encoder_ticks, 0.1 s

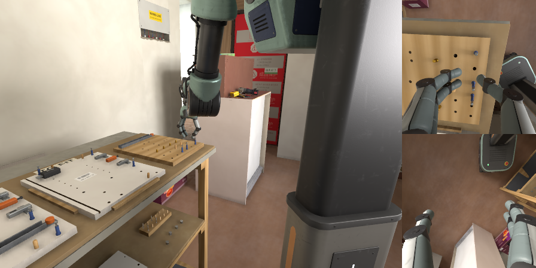R joints -16 87 130 78 -80 -50, 352 -381 279, 0 0 -100, 0 100 0, 126, tips 0 -75 146, 12 74 147, -12 74 147. L joints 16 2 84 1 -94 52, 527 259 89, 10 3 -99, -60 -80 -8, 27, tips 0 23 146, 12 -21 147, -12 -21 147. Torso joints 900. Base. Camera -464 361 393, 95 -15 -29, -16 -99 0
1870,3043,3524,2935,1141,1484,126,0,-75,146,12,74,147,-12,74,147,2227,2076,3004,2060,979,2644,27,0,23,146,12,-21,147,-12,-21,147,900,0,0,2048

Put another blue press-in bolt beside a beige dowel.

1870,3043,3524,2935,1142,1485,126,0,-75,146,12,74,147,-12,74,147,2262,2029,2953,2009,1000,2650,27,0,23,146,12,-21,147,-12,-21,147,900,0,0,2048
